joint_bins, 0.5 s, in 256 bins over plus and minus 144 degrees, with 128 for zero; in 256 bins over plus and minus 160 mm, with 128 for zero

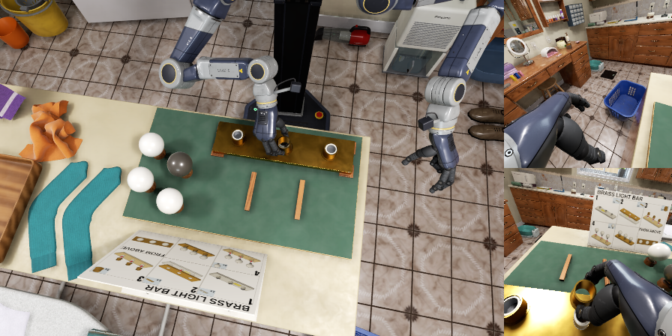R joints 32 50 -89 119 13 -86 100, 440 4 973, 14 45 -88, 96 -28 1, 37, tips 15 19 124, 24 72 126, 6 71 125, -10 41 57, -22 41 52. L joints 83 99 -105 108 54 -44 101, 507 395 1016, 32 -29 -90, -68 -74 0, 86, tips 15 4 124, 24 -97 125, 7 -97 125, -10 -41 66, -21 -39 59. Torso joints 614. Base. Camera 840 16 1895, -32 -10 -94, -13 99 -6

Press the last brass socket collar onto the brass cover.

130 126 125 131 126 127 129 61 128 128 128 128 128 128 128 128 128 127 129 127 128 128 128 128 128 128 128 128 128 128 230 128 128 128 128 128 128 128 128 128 128 128 128 128 128 128 128 128 128 128
